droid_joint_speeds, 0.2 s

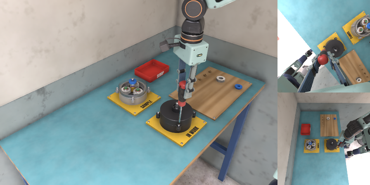R joints -8 14 12 109 -3 57 -47, 439 139 1095, 1 0 -100, 93 -36 1, 32. Torso joints 416. Base. Camera 83 720 1583, 56 -57 -60, -72 -70 -1

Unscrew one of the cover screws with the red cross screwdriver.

[0.26, 0.03, 0.29, -0.03, -0.11, 0.05, -2.07, 1.00, 0.000, 0.000, 0.000, 0.00]
